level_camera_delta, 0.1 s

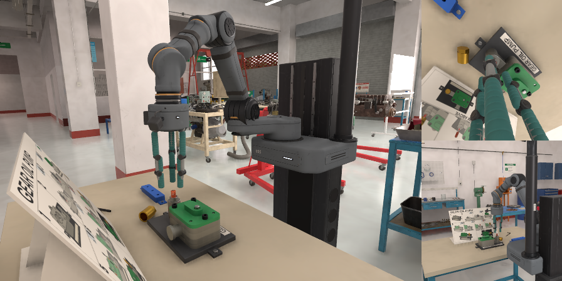R -110 225 626, -2 100 -2, 85 3 53, 40. Base. Camera 1139, -1 19 98, 100 3 0

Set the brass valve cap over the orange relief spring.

R490490507486522504521 B500500500
